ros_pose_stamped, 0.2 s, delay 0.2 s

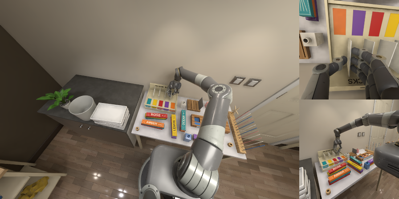R 748 99 142, 0 8 -100, 0 100 8, 9, tips 0 -17 176, 30 15 178, 0 15 178, -30 15 178. Base. Camera 13 173 950, 59 14 -79, 22 -97 0
pose: {position: {x: 0.7484, y: 0.0991, z: 0.1419}, orientation: {x: 0.000, y: -0.999, z: -0.038, w: 0.001}}
gripper: {position: 0.0088}
thumb: {thumb_x: 0.0000, thumb_y: -0.0174, thumb_z: 0.1755}
index: {index_x: 0.0303, index_y: 0.0149, index_z: 0.1781}
middle: {middle_x: 0.0000, middle_y: 0.0147, middle_z: 0.1775}
ring: {ring_x: -0.0303, ring_y: 0.0150, ring_z: 0.1782}
base: {forward: 0.0000, left: 0.0000, turn_left: 0.000}

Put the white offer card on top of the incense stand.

pose: {position: {x: 0.7486, y: 0.0992, z: 0.1439}, orientation: {x: 0.000, y: -0.999, z: -0.038, w: 0.001}}
gripper: {position: 0.0113}
thumb: {thumb_x: 0.0000, thumb_y: -0.0179, thumb_z: 0.1755}
index: {index_x: 0.0303, index_y: 0.0165, index_z: 0.1781}
middle: {middle_x: 0.0000, middle_y: 0.0162, middle_z: 0.1775}
ring: {ring_x: -0.0303, ring_y: 0.0166, ring_z: 0.1782}
